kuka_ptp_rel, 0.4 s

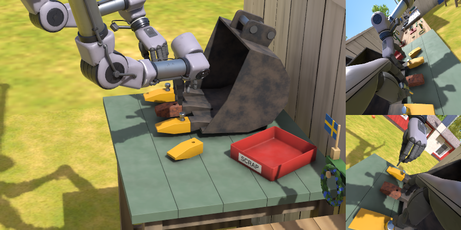R joints 9 -2 73 -149 62 116, 480 -60 117, 0 0 -100, 59 81 0, 60, tips 15 10 125, 24 84 125, 5 85 125, -14 84 122, -36 85 110. L joints 20 -5 76 38 -91 -88, 498 103 151, 7 -10 -99, 2 99 -10, 6, tips 15 -37 124, 21 -58 126, 5 -57 126, -11 -51 122, -29 -53 110. Torso joints 645. Base. Camera -549 -1334 879, 55 70 -45, 79 -62 0

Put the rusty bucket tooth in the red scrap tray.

R: PTP_REL {A1 -0.02, A2 0.12, A3 0.06, A4 0.07, A5 0.06, A6 0.00}
R: GRIP(60.0)
L: PTP_REL {A1 0.00, A2 -0.12, A3 -0.04, A4 -0.06, A5 0.06, A6 0.00}
L: GRIP(0.0)
L: SET_index({index_x 0.0, index_y 1.0, index_z -0.6})
L: SET_middle({middle_x 0.0, middle_y 0.8, middle_z -1.5})
SET_base({forward 0.0, left 0.0, turn_left 9.02})
